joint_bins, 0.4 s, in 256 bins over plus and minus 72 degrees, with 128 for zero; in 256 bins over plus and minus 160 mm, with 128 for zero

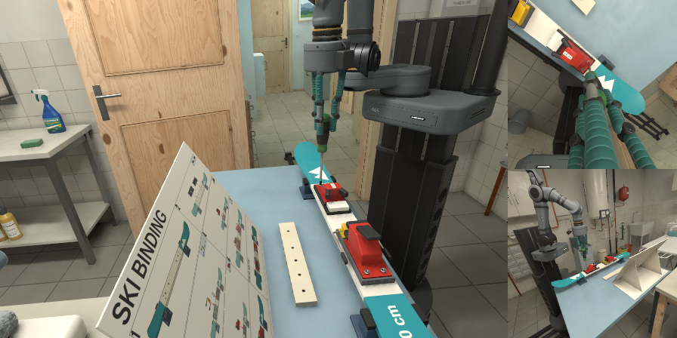R joints 29 -50 2 125 -17 62 -48, 432 10 237, -1 0 -100, 78 -62 -1, 31. Torso joints 844. Base. Camera 960 476 471, -49 -75 -45, -81 58 -7

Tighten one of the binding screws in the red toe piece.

120 139 126 130 127 128 213 31 128 128 128 128
